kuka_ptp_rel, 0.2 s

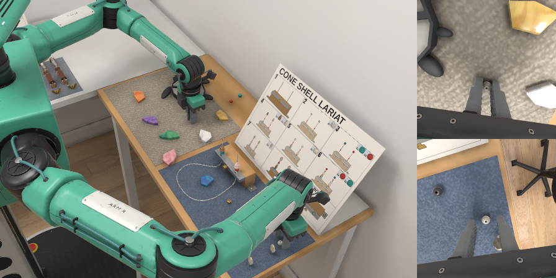R joints 104 61 -120 91 -84 73 -154, 601 -452 30, 0 0 -100, 1 -100 0, 32. L joints 87 30 -99 99 -94 79 -105, 579 100 12, 1 0 -100, 10 -99 0, 12. Torso joints 552. Base. Camera 147 -953 1025, 31 65 -70, 91 -42 1

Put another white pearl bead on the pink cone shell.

L: PTP_REL {A1 0.26, A2 0.01, A3 0.18, A4 0.12, A5 0.25, A6 0.28, A7 0.06}
L: GRIP(0.2)
